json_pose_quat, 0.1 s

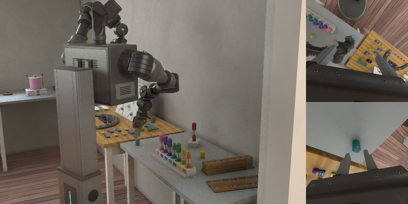R 418 140 65, -11 24 -97, -91 -41 0, 37. L 331 160 501, 0 0 -100, 0 100 0, 110. Base. Camera -1040 -1374 734, 71 67 -21, 68 -73 -2
{"right": {"position": [0.418, 0.140, 0.065], "rotation": [0.072, -0.833, 0.538, 0.109], "gripper": 0.037}, "left": {"position": [0.331, 0.160, 0.501], "rotation": [0.000, 0.000, -1.000, 0.000], "gripper": 0.110}, "base": [0.000, 0.000, 0.000]}

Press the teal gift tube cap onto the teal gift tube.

{"right": {"position": [0.418, 0.139, 0.046]}}
